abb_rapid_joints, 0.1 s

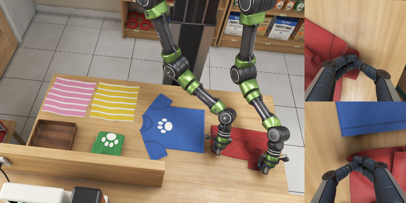R joints -50 23 60 -37 -62 -114, 487 172 17, 1 0 -100, -100 8 -1, 0, tips 0 0 140, 12 3 143, -12 3 143. L joints 24 11 78 22 -54 144, 565 397 20, 1 0 -100, 100 -8 1, 0, tips 0 3 140, 12 -5 143, -12 -6 144. Torso joints 688. Base. Camera 1111 -173 1356, -56 -1 -83, -7 100 4
T_ROB_R: MoveAbsJ [-50.2,23.3,59.5,-37.0,-62.1,-113.7], vmax, fine, tool0;
T_ROB_R: g_MoveTo 0.0;
T_ROB_R: Set_thumb [0.0,0.2,140.0];
T_ROB_R: Set_index [11.5,3.3,143.4];
T_ROB_R: Set_middle [-11.5,3.0,143.4];
T_ROB_L: MoveAbsJ [23.8,10.7,78.2,22.5,-53.9,144.2], vmax, fine, tool0;
T_ROB_L: g_MoveTo 0.0;
T_ROB_L: Set_thumb [0.0,3.3,140.1];
T_ROB_L: Set_index [11.5,-4.9,143.3];
T_ROB_L: Set_middle [-11.5,-6.0,143.9];
Set_torso [687.9];
Set_base [0.0,0.0,0.0];

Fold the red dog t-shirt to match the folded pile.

T_ROB_R: MoveAbsJ [-51.0,22.0,62.4,-38.6,-63.1,-113.2], vmax, fine, tool0;
T_ROB_R: Set_thumb [0.0,16.6,129.8];
T_ROB_R: Set_index [11.5,-12.8,135.4];
T_ROB_R: Set_middle [-11.5,-11.7,135.9];
T_ROB_L: MoveAbsJ [24.6,8.9,82.8,23.5,-55.3,144.0], vmax, fine, tool0;
T_ROB_L: Set_thumb [0.0,-13.1,130.6];
T_ROB_L: Set_index [11.5,9.3,136.0];
T_ROB_L: Set_middle [-11.5,11.0,135.9];
Set_base [0.1,0.0,0.0];
